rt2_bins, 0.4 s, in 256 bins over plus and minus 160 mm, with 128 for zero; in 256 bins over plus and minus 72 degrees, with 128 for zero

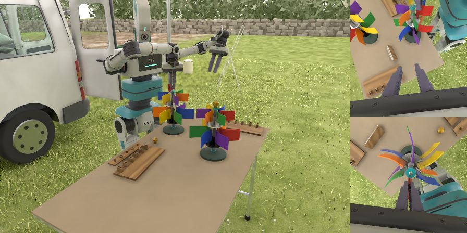R 298 47 1078, -13 11 -99, -61 -79 0, 5. L 399 341 1159, -2 -42 -91, -100 5 1, 38. Base. Camera 1439 -1085 1527, -65 66 -38, 71 70 -1

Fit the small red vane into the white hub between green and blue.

0 128 127 124 130 127 126 255 128 128 128 128 128 128 180 128 128 128
